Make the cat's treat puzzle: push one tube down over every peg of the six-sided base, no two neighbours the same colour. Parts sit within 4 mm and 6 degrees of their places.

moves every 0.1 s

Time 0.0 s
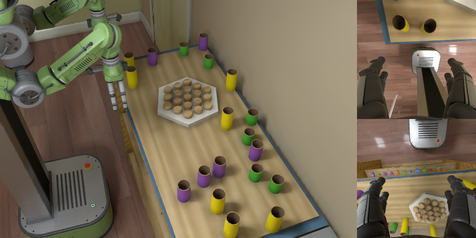C547 R442733500500600500473500596126t518426647i518574647m482574647r482426647e377699469 L420733573500600500527500404126t518574647i518426647m482426647r482574647e348697563

R499500500 L499500500t500499500i500501500m500501500r500499500
R506499501500494499500t500506500i500494500m500494500r500506500 L507499501500500499500t500494500i500506500m500506500r500494500
R518497504501485496500t500512500i500489500m500489500r500511500 L519497504501500496500t500488500i500512500m500512500r500488500
R529496506501477494500t500511500i500489500m500489500r500511500 L530496506501501494500t500489500i500511500m500511500r500489500
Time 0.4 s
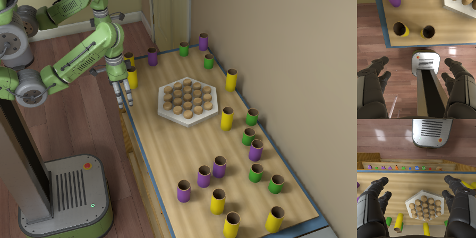C547 R447733502503600501458500591113t518435647i518565647m482565647r482435647e380699470 L425733574504600501527500404113t518565647i518435647m482435647r482565647e351697564

R537495507500470493500t500509499i500490499m500490499r500510499 L538495508501501493500t500491500i500511500m500511500r500489500
R543494508498465492500t500506500i500489500m500489500r500511500 L544494510502501492500t500494500i500511500m500511500r500489500
R548493508497460490500t500505500i500489500m500489500r500511500 L548492511502501491500t500495500i500511500m500511500r500489500
R551491507496456489500t500505500i500488500m500488500r500512500 L551490512502501490500t500495500i500511500m500511500r500489500
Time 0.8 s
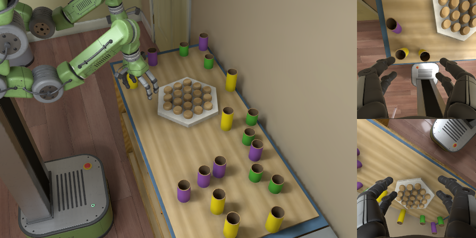C547 R467730505514599503417510555092t518444647i518552647m482552647r482448647e391699475 L446730579515599503525499403091t518556647i518449647m482449647r482551647e365700566

R552489506494452488500t500507500i500489500m500489500r500511500 L552489513503501490500t500493500i500511500m500511500r500489500e536500506
R552487504492450487500t500508500i500489500m500489500r500511500 L552488513503501489500t500492500i500511500m500511500r500489500
R552487502490450486500t500508500i500490500m500490500r500510500 L551487513502501489500t500492500i500510500m500510500r500490500
R550486501488449486500t500509500i500495500m500495500r500505500 L549487513502501490500t500491500i500505500m500505500r500495500
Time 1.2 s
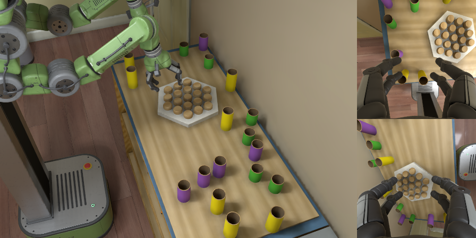C547 R491725507528596506406529481069t518454647i518539647m482539647r482461647e405696479 L469725585528596506524499403069t518546647i518461647m482461647r482539647e381700569

R547486500486449487500t500509500i500496500m500496500r500504500 L545487513502501490500t500491500i500504500m500504500r500496500
R543487497484451487500t500509500i500498500m500498500r500502500 L540486512502501490500t500492500i500502500m500502500r500498500
R539487496483453487500t500501500i500493499m500493499r500507499 L536486512502501491500t500499499i500507499m500507499r500493499
R533488494483455489500t500501500i500499500m500499500r500501500 L531487511502501493500t500498500i500501500m500501500r500499500
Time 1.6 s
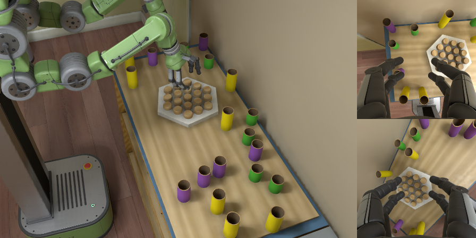C547 R508721507538592508443530424057t518462647i518535647m482535647r482465647e415691480 L486720591538592508522499403057t518538647i518465647m482465647r482535647e394697572

R527488493483458490500t500502500i500501500m500501500r500499500 L525489509502501494500t500498500i500499500m500499500r500501500
R522490493484462491500 L519491508502501495500
R517492493485466492500 L514492507501500496500
R511493493487472494500 L509493505501500497500
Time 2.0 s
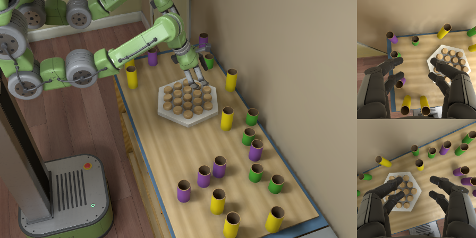C547 R520716504544589511505510401056t518464647i518536647m482536647r482464647e421687480 L496716595545589510521500402056t518537647i518464647m482464647r482536647e400694574

R507494494489478495500e504492498 L505495504e503500501
R503496495492485497500 L502496502e504501502
hold
hold
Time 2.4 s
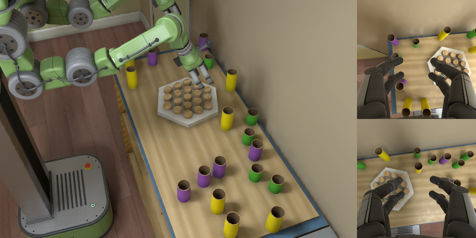C547 R522715502545588511523500403056t518464647i518536647m482536647r482464647e422685479 L497715595546588510521500402056t518536647i518464647m482464647r482536647e401694575

hold
R499499500
L498499500
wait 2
R498499500
R497499500 L498498500
hold
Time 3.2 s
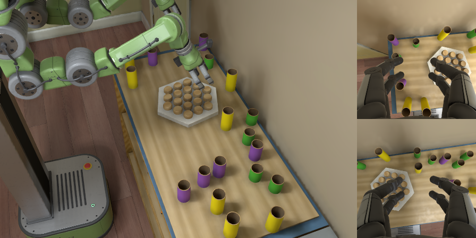C547 R521715502545588510522500403056t518464647i518536647m482536647r482464647e421685479 L497715595545589510521500402056t518536647i518464647m482464647r482536647e401694575

hold
R499498500
B504497501
B513491504
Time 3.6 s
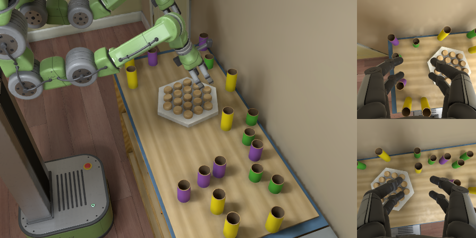C547 R521714502546588510522500403056t518464647i518536647m482536647r482464647e422685479 L497714596546588510521500402056t518536647i518464647m482464647r482536647e402694574

B525482507
L504502498500500500500 B534475510
L506503496 B540471512
B541470512
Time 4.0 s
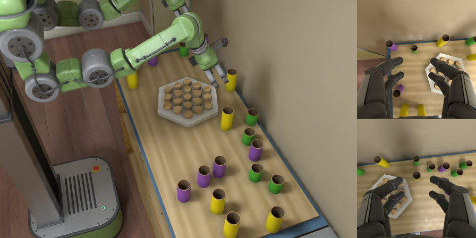C547 R538714502545588512525500403056t518464647i518536647m482536647r482464647e439685475 L510715594546588511524500403056t518536647i518464647m482464647r482536647e416694570

B537473511
B528479508
B516488505
hold
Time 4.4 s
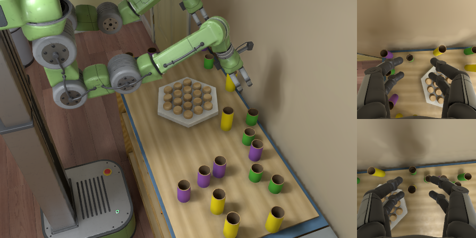C547 R555716500544589513528501404056t518464647i518536647m482536647r482464647e454685472 L525715592545589513527500404056t518536647i518464647m482464647r482536647e428695566

hold
hold
hold
hold
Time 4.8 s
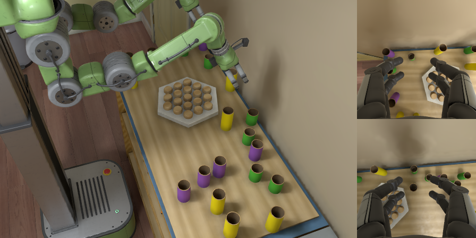C547 R551714502545588513528500404056t518464647i518536647m482536647r482464647e454685472 L521714593546588512527500404056t518536647i518464647m482464647r482536647e428695567

hold
hold
hold
R495497500
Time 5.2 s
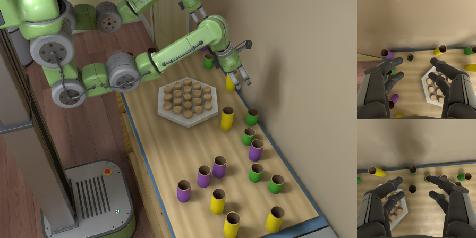C547 R553715501545589513528500404056t518464647i518536647m482536647r482464647e454685472 L524715592545588513527500404056t518536647i518464647m482464647r482536647e428695567

hold
R499500500 L499501500
R501506500e503505501 L500506500e502505501
R501514500e502514501 L500514500e502513501
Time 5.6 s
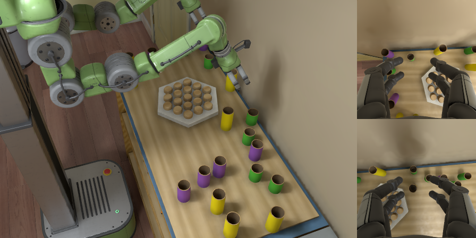C547 R553716501545588513528500404056t518464647i518536647m482536647r482464647e454686472 L523716593545588512527500404056t518536647i518464647m482464647r482536647e428696567

R499521500e501520500 L500521500e501520500
R498524500e500523500 L499524500e500523500
R498525500e501524500 L498524499e500523500
R498522500e501522500 L498522499e501522500
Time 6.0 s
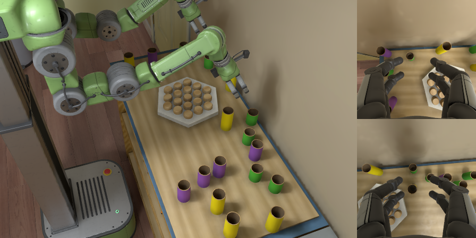C547 R553727501545588513528500404056t518464647i518536647m482536647r482464647e454695472 L523726593545588513527500404056t518536647i518464647m482464647r482536647e428705567

R498519499e502520500 L499520500e502521501
R499520499e502521500 L499520500e502521501
R500521500e502521501 L499521500e501521500
R499519500e502520501 L499519500e501520500
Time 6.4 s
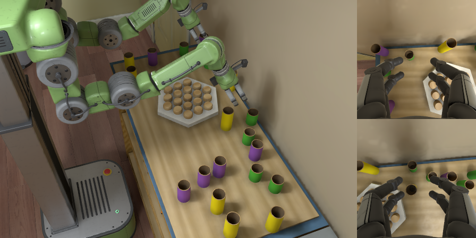C547 R553736501545588513528500404056t518464647i518536647m482536647r482464647e454705472 L523736593545588513527500404056t518536647i518464647m482464647r482536647e428715567

R498514500e502518501 L499515500e503517501
R498507500e503511501 Le503511501
R499501500
L498499499
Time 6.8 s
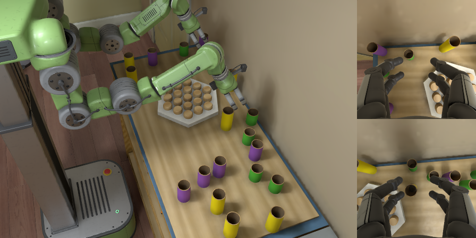C547 R553740501545588513528500404056t518464647i518536647m482536647r482464647e454710472 L523740593545588512527500404056t518536647i518464647m482464647r482536647e429720567

hold
hold
R500495495 L499496502
R502490489500501500500 L497492505500499500500
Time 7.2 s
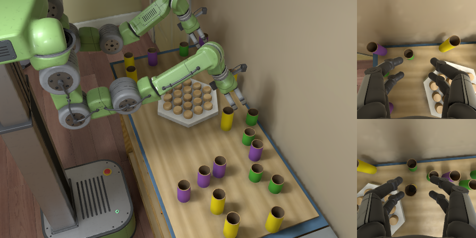C547 R553739501545588513528500404056t518464647i518536647m482536647r482464647e454710472 L523739593545588512527500404056t518536647i518464647m482464647r482536647e429720567

R506492475500502500500 L492492513500498500500
R510498461500503500500 L487495522500497500500
R512505453500503500500 L484502530500496500500
R512509451500504500500 L483510534500495500500
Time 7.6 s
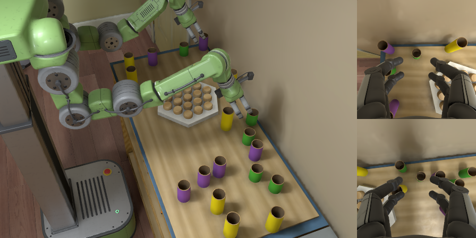C547 R557738485545588511524500403056t518464647i518536647m482536647r482464647e457709467 L518738602545588514531500405056t518536647i518464647m482464647r482536647e427720570

R512513451500504500500 L482516535500495500500
R512516452499504499500 L482518534500495500500
R512519453499504499500 L483520533501496500500
R512520454500504499500 L483523531501496500500
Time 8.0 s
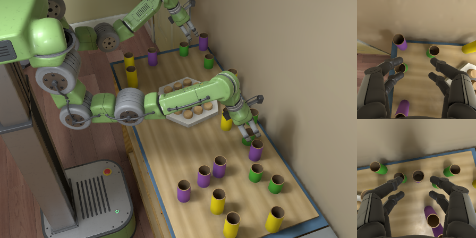C547 R563745464546588509518500402056t518464647i518536647m482536647r482464647e460711459 L511746617544588517537500407056t518536647i518464647m482464647r482536647e421724575

R511524455500503500500 L484526529500496500500
R510526458500503500500 L486527525500496500500
R508526468 L490525518500497500500
R505525479499502499500 L493522511
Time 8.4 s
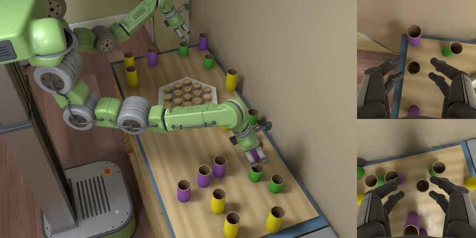C547 R568757447546589507514501401056t518464647i518536647m482536647r482464647e464713452 L505757628542588519542500409056t518536647i518464647m482464647r482536647e417728577

R501519490 L496517505
R499512498 L498512502
R499507500 L499507500
R499504500 L499503500
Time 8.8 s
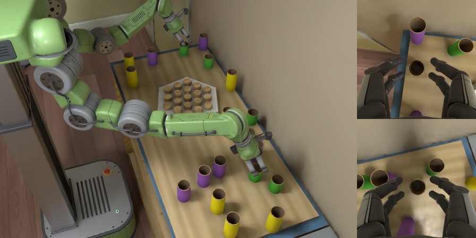C547 R569763444546588506513500401056t518464647i518536647m482536647r482464647e464715452 L505763629542588520543500410056t518536647i518464647m482464647r482536647e416731577

L499501500
hold
hold
R498509499t500503500i500497500m500497500r500503500
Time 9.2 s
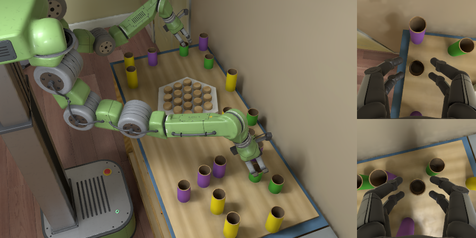C547 R569764444546588506513500401056t518464647i518536647m482536647r482464647e464716452 L505764629542588520543500410056t518536647i518464647m482464647r482536647e416731577

R499518498t500505500i500495500m500495500r500505500
R499520498t500505500i500495500m500495500r500505500
R499516500t500505500i500495500m500495500r500505500
R498511500t500506500i500495500m500495500r500505500
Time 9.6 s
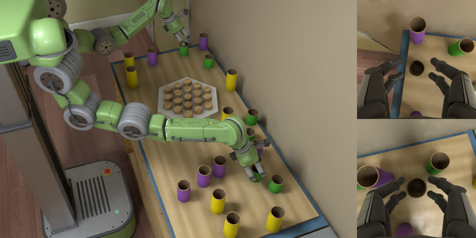C547 R569772443546588506513500401046t518469647i518531647m482531647r482469647e464719451 L505764629542588520543500410056t518536647i518464647m482464647r482536647e416731577

R499505500t500506500i500495500m500495500r500505500
R499502500t500506500i500495500m500495500r500505500
Rt500506500i500495500m500495500r500505500
Rt500506500i500495500m500495500r500505500
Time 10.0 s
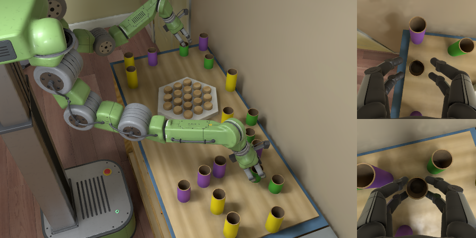C547 R569774443546588506513500401033t518477647i518525647m482526647r482475647e463719451 L505764629542588520543500410056t518536647i518464647m482464647r482536647e416731577

R499498500t500501500i500495500m500499500r500505500
R498492501t500500499i500500499r500505500
R498482502t500506498i500494498m500493498r500505498
R496469506t500511497i500488497m500487497r500510497
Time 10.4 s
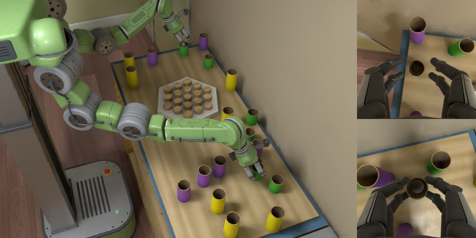C547 R569770444547588506513500401031t518478647i518525646m482525647r482478647e463718452 L505764629542588520543500410056t518536647i518464647m482464647r482536647e416731577

R493458512500499500500m500487496
R489455522500498500500i500487496m500487496r500510496
R486458531500498501500t500510497i500486496m500486496r500512496
R483465538500497501500t500511496i500485495m500485495r500513495
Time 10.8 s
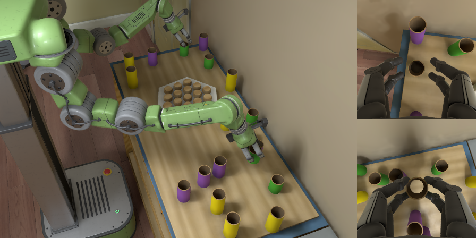C547 R565753452546588507515500401028t519479647i518523646m482524646r482478646e460714455 L505764629542588520543500410056t518536647i518464647m482464647r482536647e416731577

R480472543500497501500m500484495r500514495
R479478546500497501500i500485495
R478483548500496502500
R477489549500496502500
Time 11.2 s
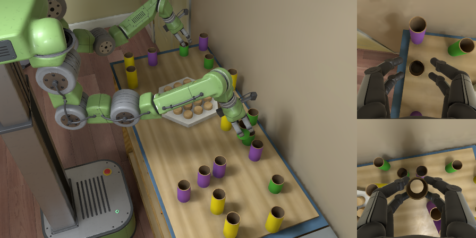C547 R556743472545589509520499402028t519479646i518523646m482523646r482479646e455713462 L505764630542588520543500410056t518536647i518464647m482464647r482536647e416731577

R477493549500496501500
R477497549500496501500
R477500550501497501500
R478504549501497501500
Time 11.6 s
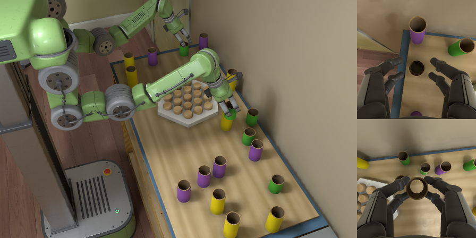C547 R546741494544589511525500403028t519479646i518523646m482523646r482479646e449714469 L505764630542588520543500410056t518536647i518464647m482464647r482536647e416731577

R478506548500496501500
R477509547500496501500
R478513547500496501500
R479519545500497501500
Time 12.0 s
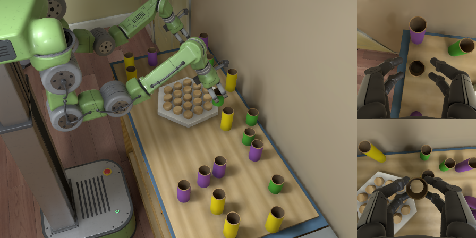C547 R536746515542590513530499405028t519479646i518523646m482523646r482479646e445717476 L505764630542588520543500410056t518536647i518464647m482464647r482536647e416731577

R481523541500497501500
R485526530501497501500
R491527518
R495521507
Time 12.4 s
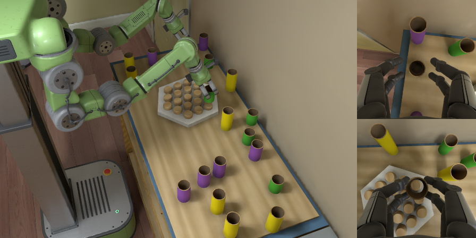C547 R530757529540591514533500406028t519479646i518523646m482523646r482479646e442721480 L505764630542588520543500410056t518536647i518464647m482464647r482536647e416731577

R498513501
R499507499
R500503499
R499501499
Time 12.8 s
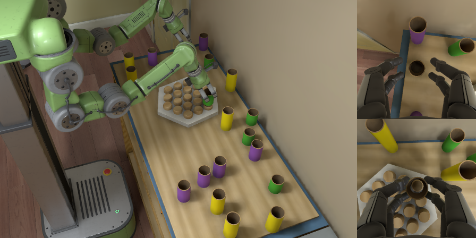C547 R530761530540591514533500406028t519479646i518523646m482523646r482479646e442723480 L505764630542588520543500410056t518536647i518464647m482464647r482536647e416731577

hold
hold
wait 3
R500500498
hold
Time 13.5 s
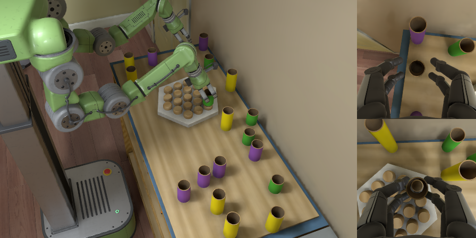C547 R530761530540591514533500406028t519479646i518523646m482523646r482479646e442723480 L505764630542588520543500410056t518536647i518464647m482464647r482536647e416731577

hold
hold
R500502499499500499500 L499509498500499500500t500495500i500505500m500505500r500495500
R501505499498500498500 L500519498
R500508499 L500520498t500495500i500505500m500505500r500495500
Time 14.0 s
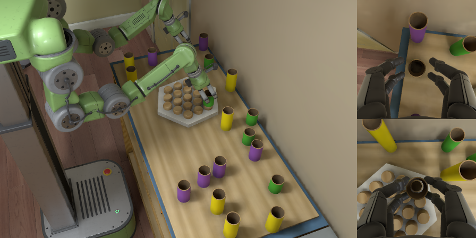C547 R530762530541590513533499406028t519479646i518523646m482523646r482479646e442723480 L505767629542589520543500410052t518534647i518466647m482466647r482534647e415732576

R500511499 L499515499t500495500i500505500m500505500r500495500
R499513499 L499511499t500495500i500505500m500505500r500495500
R499512499 L499506499t500494500i500505500m500505500r500495500
R498516498 Lt500494500i500505500m500505500r500495500
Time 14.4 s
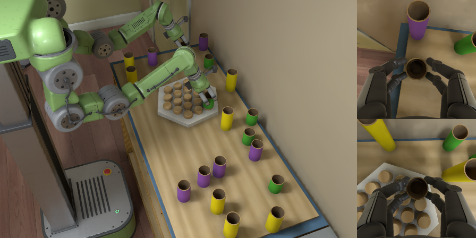C547 R530767530542590513533498406027t519480646i518523646m482523646r482479646e441725479 L505773629542588520543500410038t518527647i518473647m482473647r482527647e415734576

R499517498 Lt500494500i500505500m500505500r500495500
R499513498 Lt500494500i500505500m500505500r500495500
Lt500500499i500501500m500501500r500495500
R499506498 L501497499t500497499i500503499m500503499r500498499
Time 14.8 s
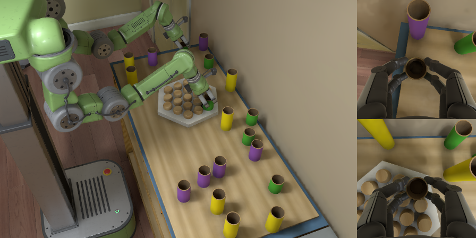C547 R530769530543590513533498406027t519480646i518523646m482523646r482479646e441726479 L504774629542588520543500410032t518523647i518475647m482476647r482523647e415734576

R500501499 L501493499t500493498i500509498m500509498r500493498
R500501499 L500487500t500489497i500515496m500514496r500488496
L499482499t500491497i500513496m500512496r500489496
Rt499510497i501485495m501485495r501514496 L499482499
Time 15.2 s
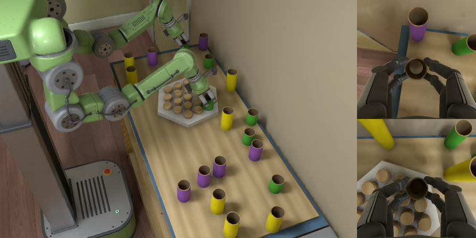C547 R530769530542590513533498406027t519480646i518523646m482523646r482478646e441726479 L505769629542588520543500410029t519522647i518477647m482477647r482522646e415732576

L499486499r500490497
Li500511497
Ri501485496m501485495r501514496 L500497499
Ri501485496m501485495r501514496
